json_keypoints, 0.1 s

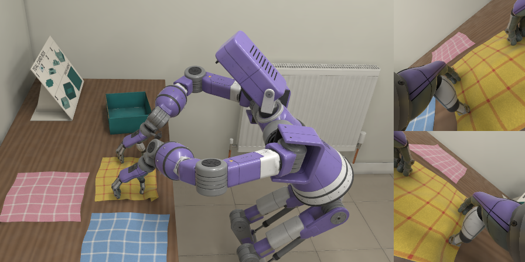R 622 -118 15, 1 0 -100, 100 0 1, 67, tips 15 6 124, 21 88 125, 4 89 125, -12 89 122. L 624 78 15, 1 0 -100, -100 1 -1, 67, tips 15 -6 124, 21 -88 125, 4 -88 125, -13 -89 122. Base. Camera 551 1277 1051, -11 -84 -54, -99 10 6
{"right": {"points": [621.0, -117.8, 134.9, 578.2, -117.7, 14.6, 665.5, -118.0, 15.2], "thumb": [15.0, 5.9, 124.4], "index": [20.8, 87.5, 125.3], "middle": [3.7, 88.8, 125.1], "ring": [-12.2, 88.8, 121.9]}, "left": {"points": [623.0, 77.8, 134.6, 580.0, 78.0, 14.4, 667.4, 77.5, 14.9], "thumb": [14.9, -5.7, 124.4], "index": [20.9, -88.1, 125.2], "middle": [4.0, -88.0, 124.7], "ring": [-12.6, -88.5, 121.8]}, "base": [0.0, 0.0, 0.000]}

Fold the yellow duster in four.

{"right": {"points": [621.3, -117.8, 130.0, 578.0, -117.7, 9.8, 665.4, -118.2, 10.1], "thumb": [15.2, 5.6, 124.4], "index": [20.7, 87.7, 125.2], "middle": [3.7, 88.6, 125.3], "ring": [-12.2, 89.3, 121.8]}, "left": {"points": [622.8, 78.2, 130.0, 578.8, 78.4, 10.1, 666.4, 78.0, 9.9], "thumb": [15.0, -5.7, 124.4], "index": [20.9, -87.9, 125.2], "middle": [4.1, -88.1, 125.2], "ring": [-12.6, -88.3, 121.8]}, "base": [0.0, -0.1, 0.000]}
